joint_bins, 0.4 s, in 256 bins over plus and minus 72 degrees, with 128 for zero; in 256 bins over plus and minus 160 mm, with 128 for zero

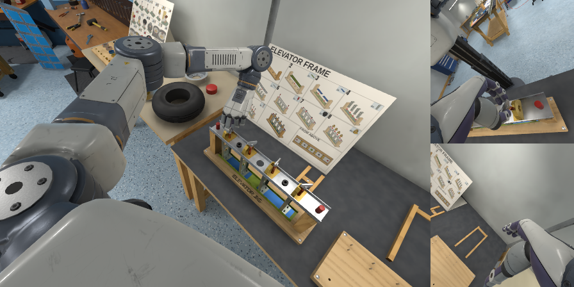R joints 117 89 -68 107 -86 102 -161, 392 -469 557, 0 0 -100, 100 0 0, 96, tips 15 -12 123, 21 106 124, 4 106 125, -13 107 122, -28 104 102. L joints 86 36 -97 71 113 -109 -140, 520 250 225, 1 0 -100, 100 5 1, 18, tips 16 -31 124, 24 -65 125, 6 -63 124, -9 -40 60, -22 -40 54. Torso joints 858. Base. Camera 112 42 702, 51 34 -79, 56 -83 0

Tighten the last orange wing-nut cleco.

128 128 128 128 128 128 128 255 128 128 128 128 128 128 128 128 128 128 128 128 128 128 128 128 131 130 128 134 132 141 59 128 127 128 128 129 128 129 127 129 128 128 131 128 129 130 128 128 128 128
